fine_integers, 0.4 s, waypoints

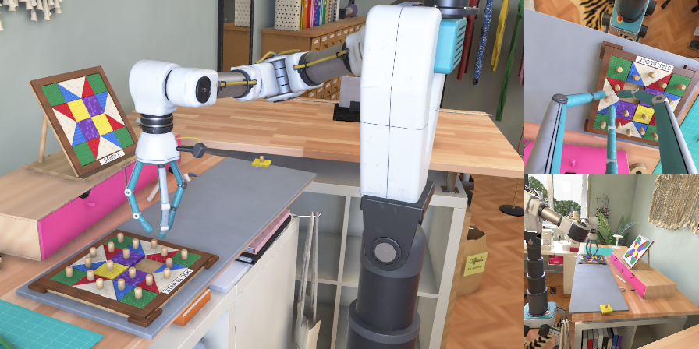R 469 -19 76, 0 1 -100, 25 97 1, 27, tips 0 -20 199, 17 10 200, -17 10 199. Base. Camera -98 801 572, 37 -86 -36, -91 -41 4
46889,-1930,7598,-3953,-31164,-107,2702,0,-2005,19932,1734,1024,19952,-1691,979,19947,0,0,0

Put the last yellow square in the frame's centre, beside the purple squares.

48130,-19246,7634,-6558,-30722,-26,2715,0,-1924,19924,1744,1026,19946,-1704,975,19941,-21,-8,-4
